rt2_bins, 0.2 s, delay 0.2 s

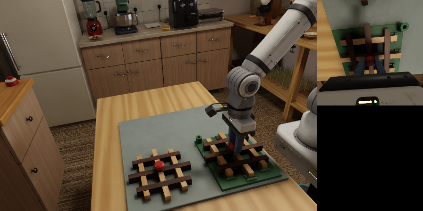R 431 33 68, 0 0 -100, 0 -100 0, 29. Base. Camera 744 516 554, -14 -85 -51, -97 21 -9

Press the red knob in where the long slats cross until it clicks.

0 129 128 133 128 128 128 255 128 128 128
